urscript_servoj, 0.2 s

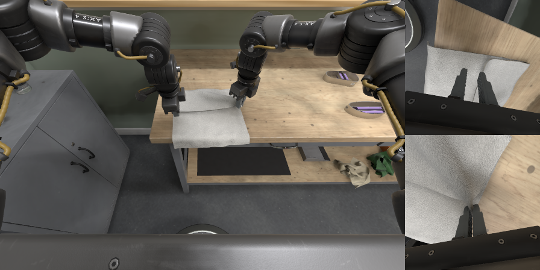R joints 102 13 -115 74 -69 14 -68, 626 -154 194, 7 0 -100, 64 -77 4, 4. L joints 106 14 -109 102 -70 -3 92, 557 100 229, 26 -2 -97, 96 8 25, 22. Torso joints 736. Base. Head 0 54. Camera 123 0 675, 58 0 -81, 0 -100 0
servoj([1.7774, 0.2185, -2.0100, 1.2919, -1.2106, 0.2393, -1.1816]) # right
rq_move(245) # right
servoj([1.8519, 0.2503, -1.8966, 1.7865, -1.2287, -0.0449, 1.6046]) # left
rq_move(205) # left
set_torso([0.736])
set_base([0.000, 0.000, 0.0000])
set_head([0.0014, 0.9477])

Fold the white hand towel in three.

servoj([1.7850, 0.2362, -2.0289, 1.3204, -1.1931, 0.2384, -1.2767]) # right
rq_move(255) # right
